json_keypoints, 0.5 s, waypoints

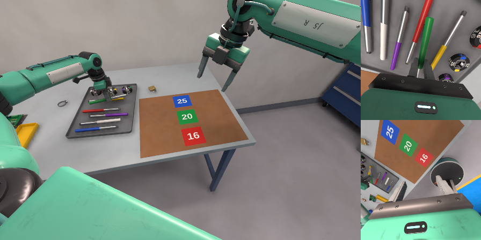R 559 96 311, -4 21 -98, -20 -96 -20, 81. L 576 630 62, 1 -5 -100, 76 64 -2, 15. Camera 129 33 582, 63 25 -74, 37 -93 0
{"right": {"points": [564.6, 70.0, 427.9, 569.6, 144.0, 320.9, 549.0, 47.2, 300.7]}, "left": {"points": [575.3, 635.0, 181.4, 589.7, 641.0, 61.1, 562.6, 618.2, 61.9]}}

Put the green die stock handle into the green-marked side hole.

{"right": {"points": [544.0, 154.2, 384.0, 546.4, 236.4, 292.2, 519.4, 192.3, 269.4]}, "left": {"points": [561.3, 627.0, 229.1, 568.5, 612.8, 109.8, 561.7, 594.3, 113.3]}}
